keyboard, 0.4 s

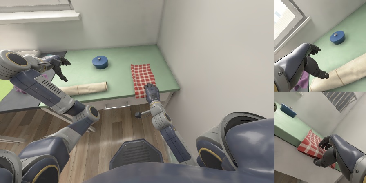R 62 499 347, -10 77 64, -11 -64 76, 51, tips 15 13 125, 21 79 126, 4 79 125, -13 79 122, -28 81 109. L -389 347 383, -3 97 26, 15 26 -95, 90, tips 14 6 124, 21 -100 125, 4 -100 125, -12 -100 122, -27 -96 106. Base. Head -9 54. Camera 1298, 0 81 58, 100 0 0

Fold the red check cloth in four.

R> d1 r5 s4 x13 thumb 0 5 0 index 0 -8 0 middle 0 -6 0 ring 0 -6 0 little 0 -5 0
